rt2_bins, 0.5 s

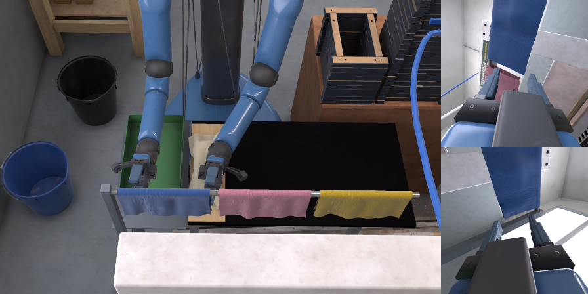R 682 -250 217, 88 -5 47, -46 3 89, 60. L 683 -37 210, 87 -14 47, 47 -7 -88, 61. Base. Camera 1361 -18 1542, -53 1 -85, 0 100 1

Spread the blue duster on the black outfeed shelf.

0 142 130 134 128 115 128 85 141 125 133 126 115 129 83 128 128 128
